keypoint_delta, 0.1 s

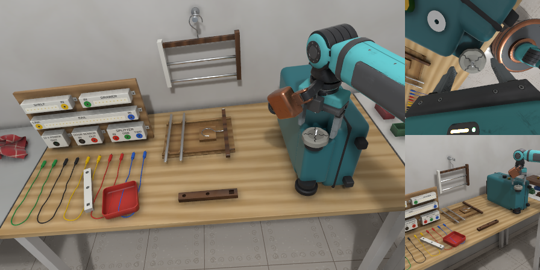R 244 518 582, 0 100 0, 71 0 -71, 80. Camera 1570, -8 66 75, 99 12 0

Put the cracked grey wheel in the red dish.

R500528500
